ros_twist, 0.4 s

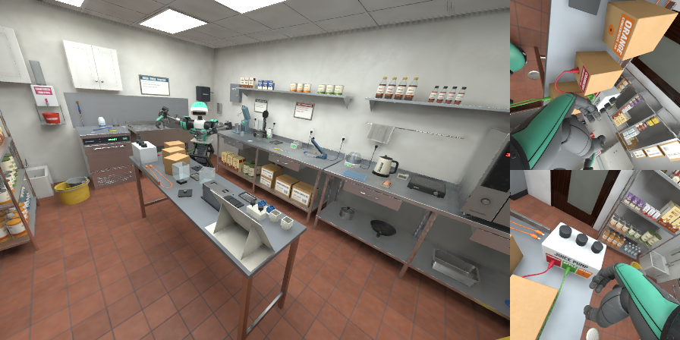R 467 -301 1194, -2 22 -97, 69 -70 -17, 31, tips 15 24 124, 24 70 125, 6 70 125, -10 40 66, -21 39 60. L 615 174 1210, 31 -89 33, -10 31 95, 31, tips 15 -24 124, 24 -70 125, 6 -70 126, -10 -40 66, -21 -39 60. Base. Camera 2564 1046 1679, -92 -8 -38, -12 99 9

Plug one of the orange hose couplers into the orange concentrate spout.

right_twist: {linear: {x: 0.000, y: 0.000, z: 0.000}, angular: {x: 0.00, y: 0.00, z: 0.00}}
right_gripper: {position: 0.031}
right_thumb: {thumb_x: 0.000, thumb_y: 0.000, thumb_z: 0.000}
right_index: {index_x: 0.000, index_y: 0.000, index_z: 0.000}
right_middle: {middle_x: 0.000, middle_y: 0.000, middle_z: 0.000}
right_ring: {ring_x: 0.000, ring_y: 0.000, ring_z: 0.000}
right_little: {little_x: 0.000, little_y: 0.000, little_z: 0.000}
left_twist: {linear: {x: -0.083, y: -0.022, z: -0.145}, angular: {x: 1.25, y: -0.82, z: -0.82}}
left_gripper: {position: 0.031}
left_thumb: {thumb_x: 0.000, thumb_y: 0.000, thumb_z: 0.000}
left_index: {index_x: 0.000, index_y: 0.000, index_z: 0.000}
left_middle: {middle_x: 0.000, middle_y: 0.000, middle_z: 0.000}
left_ring: {ring_x: 0.000, ring_y: 0.000, ring_z: 0.000}
left_little: {little_x: 0.000, little_y: 0.000, little_z: 0.000}
cmd_vel: {linear: {x: 0.000, y: 0.000}, angular: {z: 0.000}}
